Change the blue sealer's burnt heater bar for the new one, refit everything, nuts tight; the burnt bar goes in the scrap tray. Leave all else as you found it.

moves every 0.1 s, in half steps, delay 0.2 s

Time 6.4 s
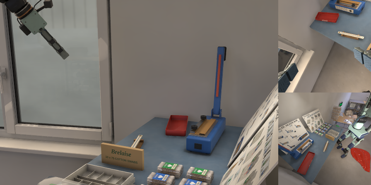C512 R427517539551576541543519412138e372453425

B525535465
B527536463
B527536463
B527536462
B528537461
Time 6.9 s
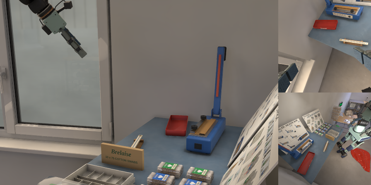C512 R444517552556576534531519407138e374453446

B529538461
B529538461
B529538461
B528537462
B528537462
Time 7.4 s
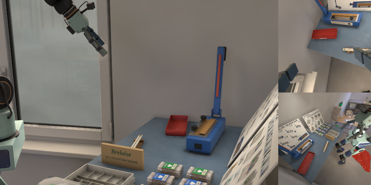C512 R465517564560576525517519403138e379453470

B527536462
B526536463
B526535464
B524532467
B523531468
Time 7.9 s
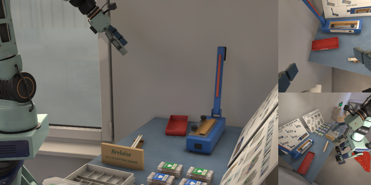C512 R486517573563576516502519402138e388453493

B521529470
B520528472
B519525475
B517522477
B515520479
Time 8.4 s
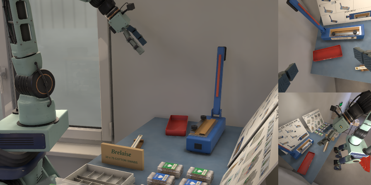C512 R505517579565576509491519402138e398453510

B512518482
B510516485
B509512488
B507509491
B504506493
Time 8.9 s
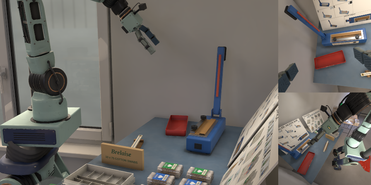C512 R517517581565576504483519403138e405453520

B502503496
hold
hold
hold
hold
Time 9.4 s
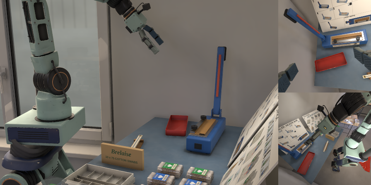C512 R521517581565576502481519404138e407453523

hold
R503506496512514502500
R507512489527532504500
R512520482538546509500
R513524480548558510500
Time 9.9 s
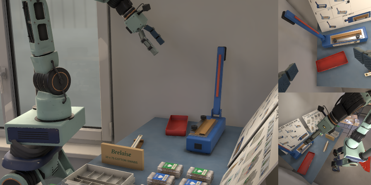C512 R521517580564577502474525407138e407453523

R517528476554572511500
R518532471560580514500
R521532473560584514500
R520534471558588514500
R518534471556588513500
